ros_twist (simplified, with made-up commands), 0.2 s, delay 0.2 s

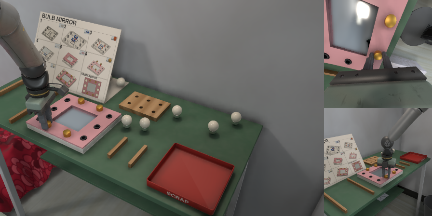R 448 186 46, 0 0 -100, -92 -38 0, 25. Base. Camera -82 -535 702, 72 37 -58, 48 -88 3

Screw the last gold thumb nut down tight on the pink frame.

twist: {linear: {x: 0.000, y: 0.000, z: 0.000}, angular: {x: 0.00, y: 0.00, z: -2.25}}
gripper: {position: 0.012}
cmd_vel: {linear: {x: 0.000, y: 0.000}, angular: {z: 0.00}}
